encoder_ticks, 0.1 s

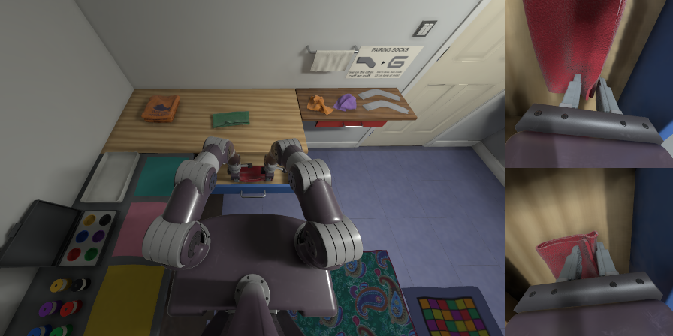R joints -12 83 23 54 -2 18 -76, 490 -99 704, 4 0 -100, -100 0 -4, 30. L joints -12 85 17 59 -1 17 103, 485 98 704, 3 0 -100, -100 0 -3, 30. Torso joints 800. Base. Head 0 60. Camera 11 0 1662, 50 0 -87, 0 -100 0
1910,2987,2313,2660,2030,2249,1181,30,1910,3015,2241,2721,2039,2244,3222,30,800,0,0,2048,2048,2732

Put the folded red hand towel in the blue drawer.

1910,2974,2318,2672,2030,2246,1181,43,1909,3003,2246,2732,2039,2239,3222,47,800,0,0,2048,2048,2732
